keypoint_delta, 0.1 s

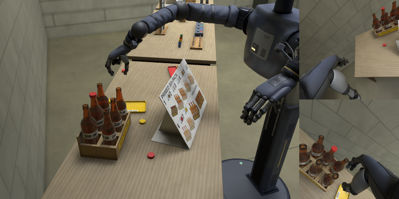R -155 588 1148, 0 100 0, -100 0 3, 44, tips 14 17 124, 24 76 125, 6 77 125, -10 40 66, -22 39 60. L 333 503 691, 0 100 0, 96 0 29, 96, tips 15 12 123, 21 -106 124, 4 -106 125, -13 -107 122, -28 -104 102. Base. Camera 903, -1 54 84, 100 2 0

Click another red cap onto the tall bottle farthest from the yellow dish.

R499500500504501500495501501t500500500i500501500m500500500r500500499l500500500 L498501500501499500501499500 B513499435
